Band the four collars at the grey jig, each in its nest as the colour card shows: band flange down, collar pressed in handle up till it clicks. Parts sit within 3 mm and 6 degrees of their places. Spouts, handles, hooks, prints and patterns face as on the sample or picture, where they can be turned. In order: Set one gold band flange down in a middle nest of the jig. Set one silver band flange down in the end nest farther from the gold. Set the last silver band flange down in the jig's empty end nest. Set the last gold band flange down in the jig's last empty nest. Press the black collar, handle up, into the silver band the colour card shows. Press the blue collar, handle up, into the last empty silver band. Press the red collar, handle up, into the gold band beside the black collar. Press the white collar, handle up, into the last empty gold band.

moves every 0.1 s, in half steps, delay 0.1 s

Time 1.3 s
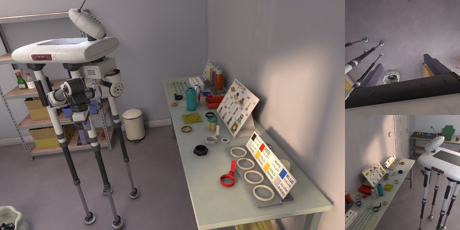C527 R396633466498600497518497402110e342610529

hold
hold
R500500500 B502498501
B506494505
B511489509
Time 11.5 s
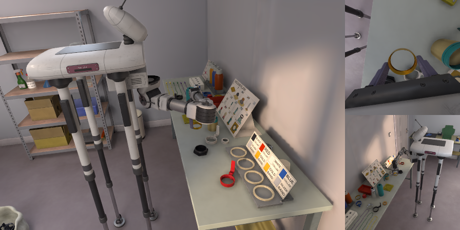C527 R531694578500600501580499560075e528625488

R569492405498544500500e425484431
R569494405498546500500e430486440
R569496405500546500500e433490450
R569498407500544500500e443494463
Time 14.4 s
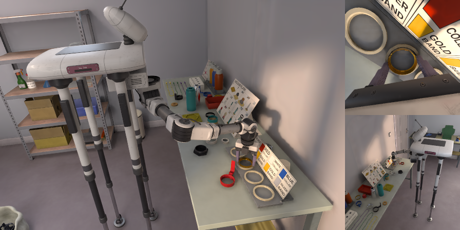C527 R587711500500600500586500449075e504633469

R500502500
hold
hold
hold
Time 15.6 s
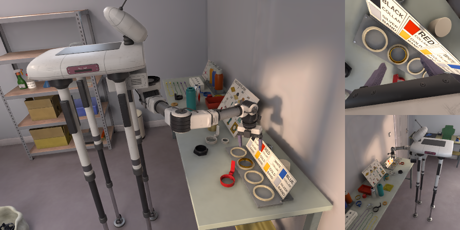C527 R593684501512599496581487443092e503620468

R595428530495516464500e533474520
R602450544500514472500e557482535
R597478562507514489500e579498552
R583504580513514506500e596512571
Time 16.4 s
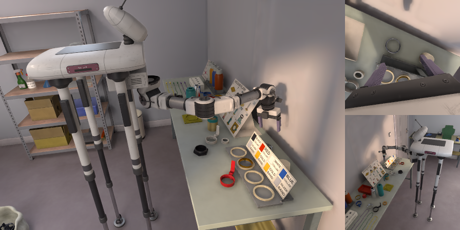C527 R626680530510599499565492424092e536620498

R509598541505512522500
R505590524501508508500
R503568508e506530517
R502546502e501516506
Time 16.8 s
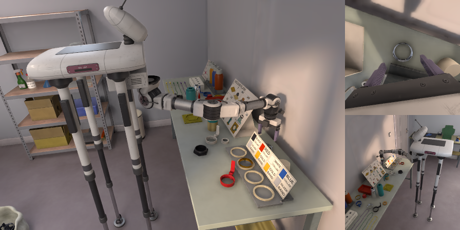C527 R627699537500600500560500420092e542630509

R502522500
hold
hold
R500500500
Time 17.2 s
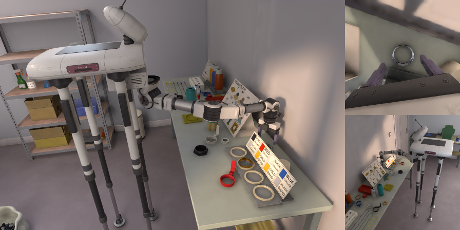C527 R628702537500600500560500420092e542631509

R500500500
hold
R500508498
R499522496
R499536496
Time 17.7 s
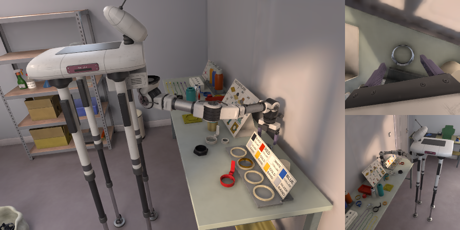C527 R627704536500600500560500420092e542633509

R498540498
R498538500
R500534500
R500526500
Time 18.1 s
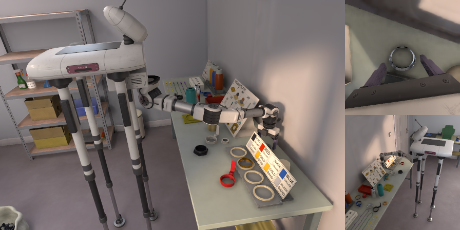C527 R627713536500600500560500420092e542637510

R500516500
R500508500
R500504500
hold
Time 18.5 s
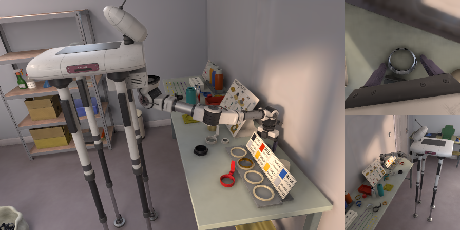C527 R627715536500600500560500420092e542639511

R500500500500500500480
hold
R500500500
hold
hold
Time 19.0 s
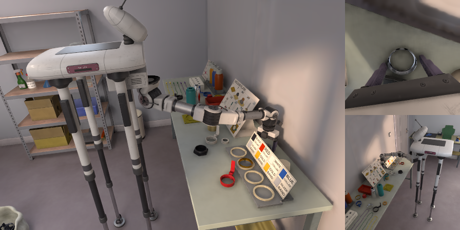C527 R627715536500600500560500420081e542639511

hold
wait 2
R500484500
R500464500e503476494
R500438500e503460490
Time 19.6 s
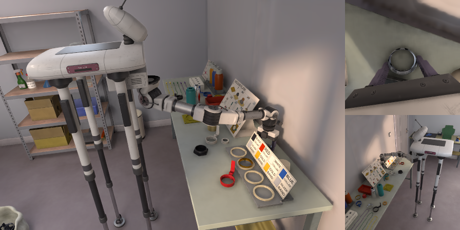C527 R627713536500600500560500420075e542636510

R500416498
R500398500
R498388496
R492390485e494444483
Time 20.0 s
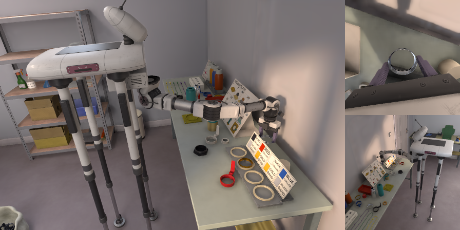C527 R627693536501600500560499420075e541626507

R486402466e487448473
R476436435e468464452
R464468408e455482435
R458488392e449494430
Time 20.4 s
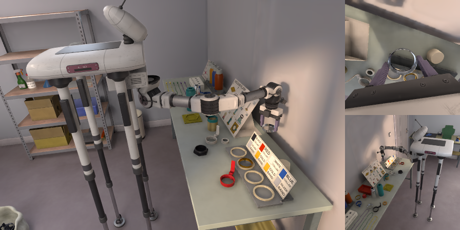C527 R623676525501600500560499420075e535618497

R458498390e448496436
R458502388
R458500388
R458500388
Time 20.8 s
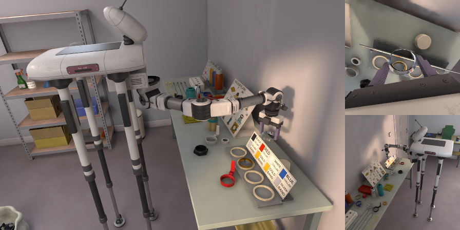C527 R614675501500600500560500420075e523618483

R458502388e450496458
R458500388
R458500390
R456502391
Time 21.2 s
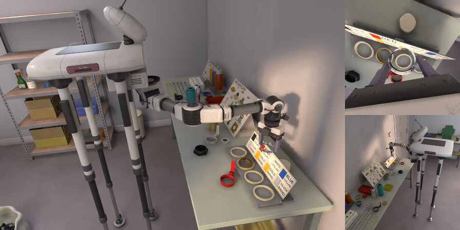C527 R605675477500600500560500420075e513618475

R458504390e463502476
R461516396e469502482
R466534410
R478568438
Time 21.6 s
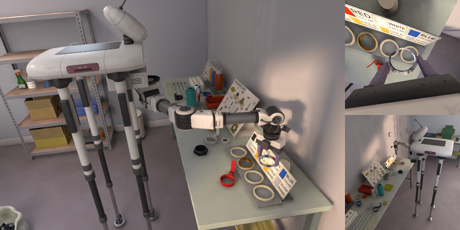C527 R596677453500600500560500420075e506620470

R490596467
R497602488e500548502
R500590498e505540505
R500568500e505532505
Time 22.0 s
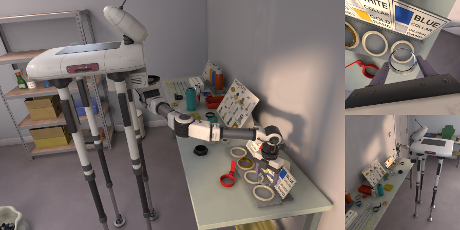C527 R593697447500600500560500420075e507630471

R500546500
R500524500
hold
hold
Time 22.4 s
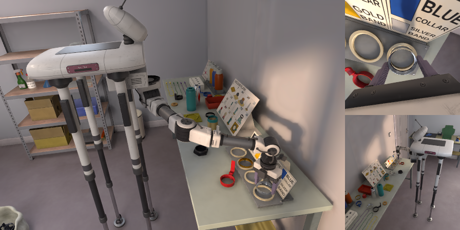C527 R593706447500600500560500420075e507634471

hold
R500506500
R498514500
R498518500
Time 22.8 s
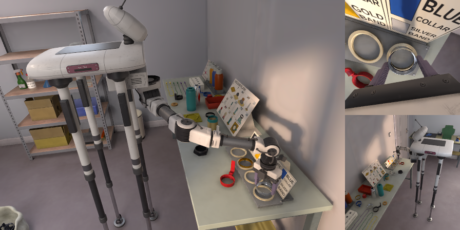C527 R593707447500600500560500420075e507634471

R498518500
R498518500
R500516500
R500510500
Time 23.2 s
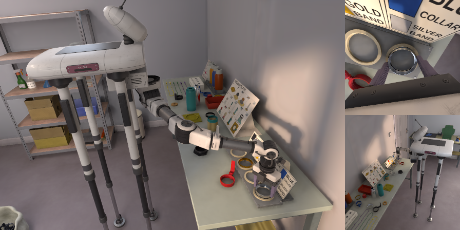C527 R593711447500600500560500420075e507636472

R500504502500500500510
R500502500
hold
hold
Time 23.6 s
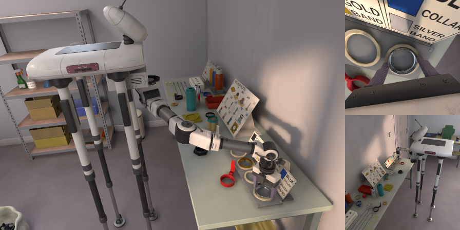C527 R593712447500600500560500420085e507637472

hold
R500500500
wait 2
R500484500
R496464502500500500507
R482446516500496498500e467470476
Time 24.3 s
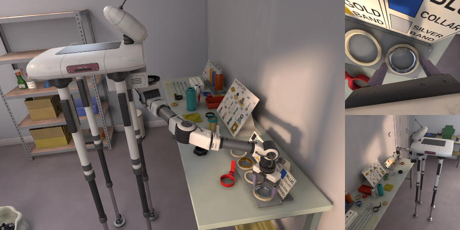C527 R593708447500600500560500420085e506635471

R464442533499488496500e435464464
R442450550495476491500e406470455
R428462568494466487500e388480458
R423474580492460485500e387486466
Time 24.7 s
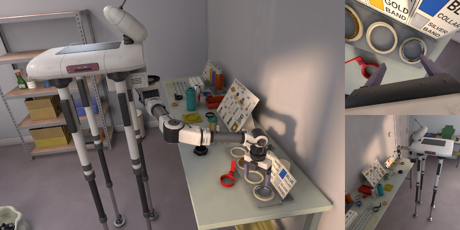C527 R581697458507600497572493431092e487629462

R426484588490458485500e396492477
R431488595490458485500e409492485
R438488601488458485500e429490493
R447488606486458488500e449494496
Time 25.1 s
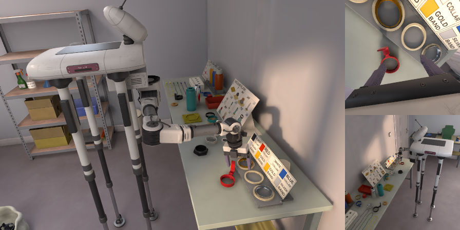C527 R567693478521598493588478458092e468626459

R457488610486458488500e470492500
R468490613484458488500e490488501
R476488614484460488500e512490500
R483488607487468490500e534492500
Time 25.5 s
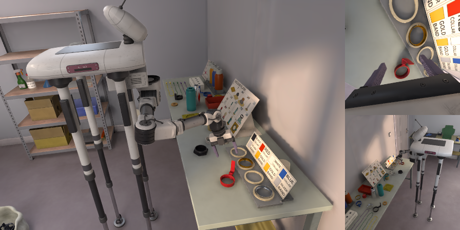C527 R559690502533594490594466490092e465624458

R487490592489478493500
R493492569494488497500
R494496549
R497498527
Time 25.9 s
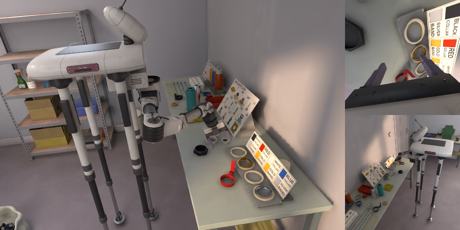C527 R557689519537592488593463502092e474624459

hold
hold
hold
B500501500
B500506500
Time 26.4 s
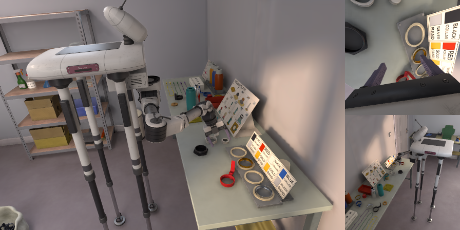C527 R557689520537592488593463502092e475624460

B500513500
B500520500
B500525500
B501530500
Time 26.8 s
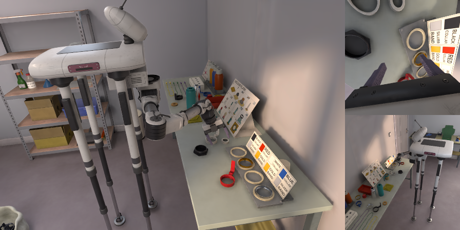C527 R556689527537592489593463502092e474624467

B501535500
B500538500
B500539499
B501540499
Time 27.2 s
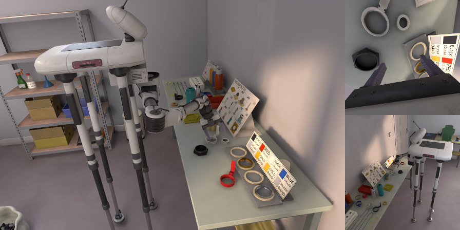C527 R554688543537592488593463502092e472624483

B501539500
B501538500
B500535500
B500530500
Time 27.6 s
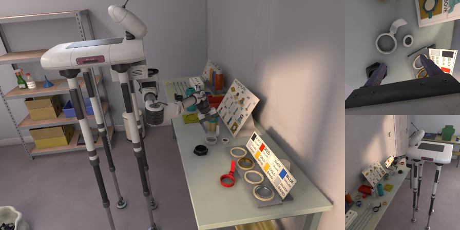C527 R552688560537592488593463502092e470624500

B500525500
B500519500
B500513500
B500506500
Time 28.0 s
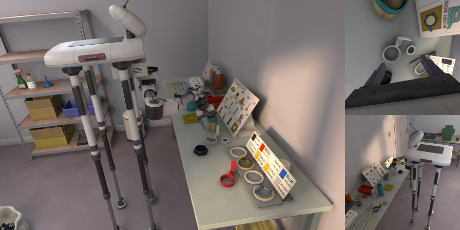C527 R551688569537592488593463502092e469624509

hold
hold
R500484502
R499464508
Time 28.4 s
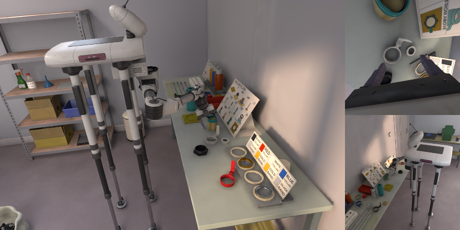C527 R551687569537592488593463501092e469623509

R495444521498498502500
R493430537499494504500
R492428566499490506500
R489436590499488508500e582452524
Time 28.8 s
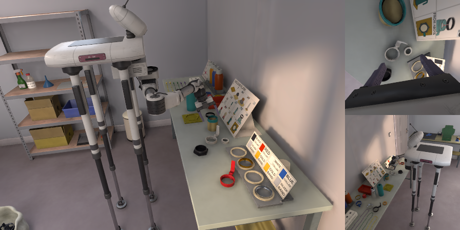C527 R550673577535593489594465506092e477616511

R485448605497486508500e599452536
R484460611497484510500e609458549
R484472615499484510500e613466562
R483478617499484510500e612474571
